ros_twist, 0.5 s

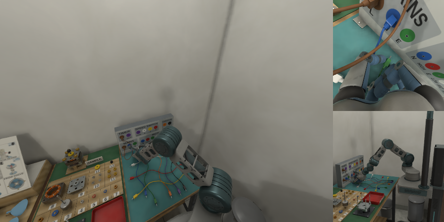R 657 71 18, 71 2 -71, 3 -100 0, 21, tips 0 -22 157, -23 0 94, 0 18 157, 17 0 122. Base. Camera 22 126 761, 79 -35 -51, -41 -91 0

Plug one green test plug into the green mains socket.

twist: {linear: {x: 0.000, y: 0.000, z: 0.000}, angular: {x: 0.00, y: 0.00, z: 0.00}}
gripper: {position: 0.000}
thumb: {thumb_x: 0.000, thumb_y: 0.014, thumb_z: 0.000}
index: {index_x: 0.000, index_y: 0.000, index_z: 0.000}
middle: {middle_x: 0.000, middle_y: -0.020, middle_z: -0.002}
ring: {ring_x: 0.000, ring_y: 0.000, ring_z: 0.000}
cmd_vel: {linear: {x: 0.000, y: 0.000}, angular: {z: 0.000}}
